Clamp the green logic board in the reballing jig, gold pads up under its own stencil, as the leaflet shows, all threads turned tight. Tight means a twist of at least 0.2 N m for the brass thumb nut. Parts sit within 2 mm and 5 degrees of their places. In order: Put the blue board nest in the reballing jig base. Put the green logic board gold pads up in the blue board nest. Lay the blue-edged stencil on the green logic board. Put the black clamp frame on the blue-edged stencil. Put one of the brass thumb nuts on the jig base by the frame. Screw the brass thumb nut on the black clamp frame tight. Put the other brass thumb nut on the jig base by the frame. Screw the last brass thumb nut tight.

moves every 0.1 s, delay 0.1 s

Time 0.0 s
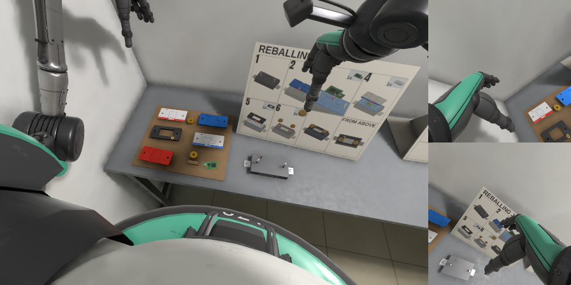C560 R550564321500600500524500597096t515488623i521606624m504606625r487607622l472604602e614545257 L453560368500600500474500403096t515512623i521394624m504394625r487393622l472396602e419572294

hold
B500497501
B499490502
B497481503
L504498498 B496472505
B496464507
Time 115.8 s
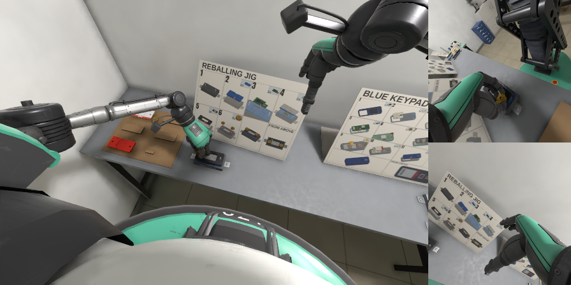C558 R551565325500600500524500597096t515488623i521606624m504606625r487607622l472604602e617537257 L487650331501600500425501566014t515467623i524437624m506437625r490457556l478459551e417567299

L501499500500510501500
L500499501500521501500
L500499501500525500500e521497513
L500499500500525500500
L501499500500525501500
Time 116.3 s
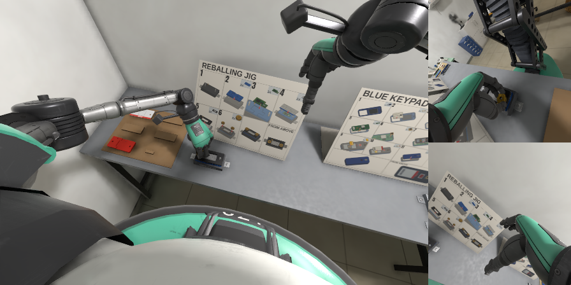C558 R551565325500600500524500597096t515488623i521606624m504606625r487607622l472604602e617537257 L487650331501600500451501587014t515467623i524437624m506437625r490457556l478459551e424566303

L501498500500523501500
L500498500500514500500
hold
L500498500500501501500
hold
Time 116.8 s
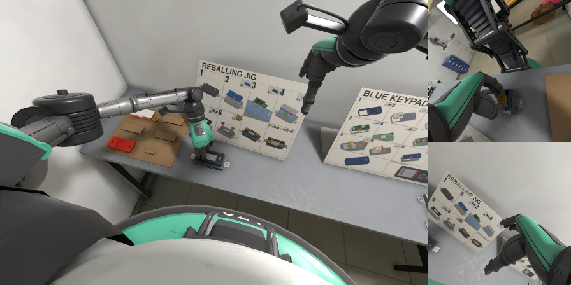C558 R551565325500600500524500597096t515488623i521606624m504606625r487607622l472604602e617537257 L487650331500600500471500596014t515467623i524437625m506437625r490457556l478459551e430566305

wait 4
L499498499
hold
L499498499500501500500
hold
hold
L499497500500511500500
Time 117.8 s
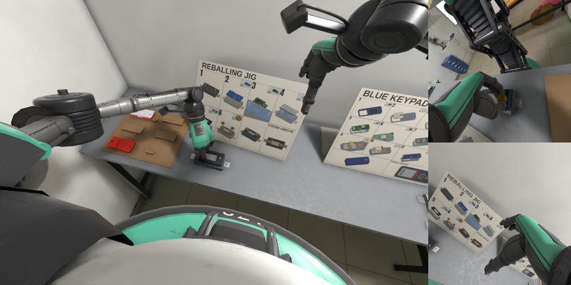C558 R551565325500600500524500597096t515488623i521606624m504606625r487607622l472604602e617537257 L487650331500600500471500596014t515467623i524437625m506437625r490457556l478459551e430566305

L500497500500521500500t499469485i497518493
L500498500500525500500
L500497499500525501500
L500497499500525501500
L500498499500523500500
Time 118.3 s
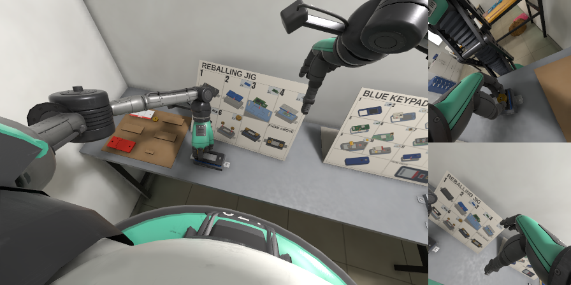C558 R551565325500600500524500597096t515488623i521606624m504606625r487607622l472604602e617537257 L487650331500600500509500600014t515467623i525437625m506437625r490457556l478459551e439565307

L499497499500515500500
hold
hold
L499497500500512501500e506495504
L499497500500522501500
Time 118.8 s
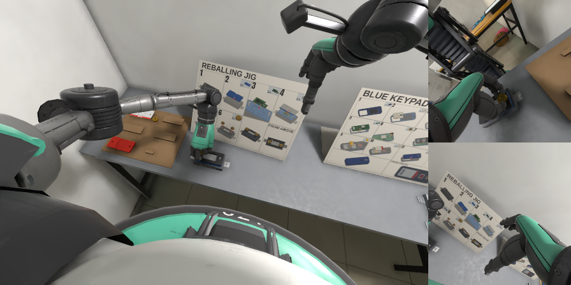C558 R551565325500600500524500597096t515488623i521606624m504606625r487607622l472604602e617537257 L488650331500600500528500596014t515467623i525437625m506438625r490457556l478459551e442564308

L499497500500517500500
hold
Lt497469485m500514493
hold
Lt497477490i497514495m500510495
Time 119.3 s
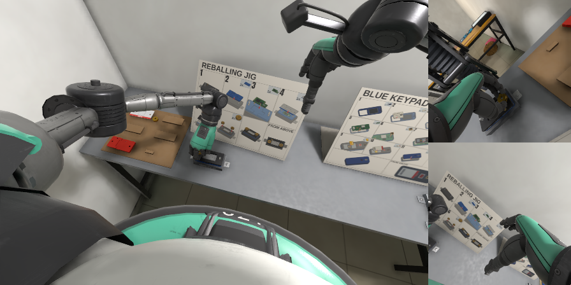C558 R551565325500600500524500597096t515488623i521606624m504606625r487607622l472604602e617537257 L488650331501600499545500589014t516467623i525437625m505438625r490457556l478459551e443564309

Lt499492498i499505499m501504499
Lt500501500i500499500m501500500
Lt500501500i500499500m501499500
Lt499501499i500498499m500498499
Lt499502499m500498499
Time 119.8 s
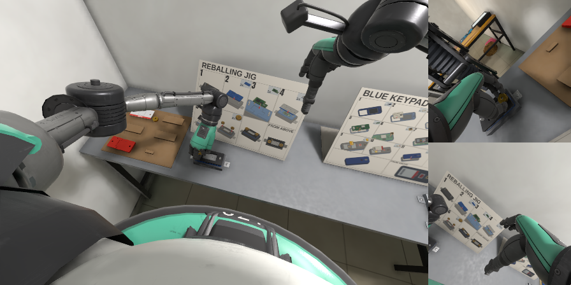C558 R551565325500600500524500597096t515488623i521606624m504606625r487607622l472604602e617537257 L488650331500600499546500589019t516469623i525435625m505435626r490457556l478459551e443564309

L499500500t499506500i500494500m500495499r500501501l500501501
Lt499508501i499494501m501493500r500501502l501502503
Li499496501r500502506l500502505
Lm501497500r500501504
L500498499r500502506l500500502
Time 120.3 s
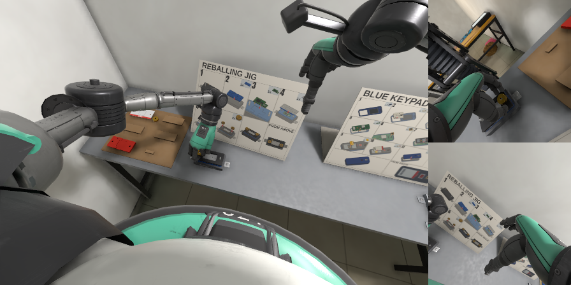C558 R551565325500600500524500597096t515488623i521606624m504606625r487607622l472604602e617537257 L487650331500600500546500589034t515477624i524429625m506428625r490459561l478461555e443563309

L500489499500496500500m500501500r500501505l501500502
L500480500500491500500
L500482500500485500500
L500489500500480500500r500500501l500500502
L500494500500481500500
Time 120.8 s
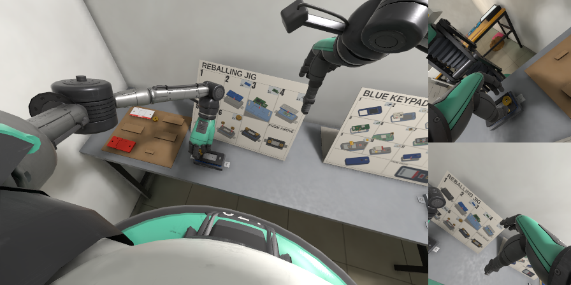C558 R551565325500600500524500597096t515488623i521606624m504606625r487607622l472604602e617537257 L488643331500600500526500597034t515478624i524429625m506429625r490460565l479461558e438562310

L499496500500486500500l500500502
L500498499500492500500
L500499500
hold
hold
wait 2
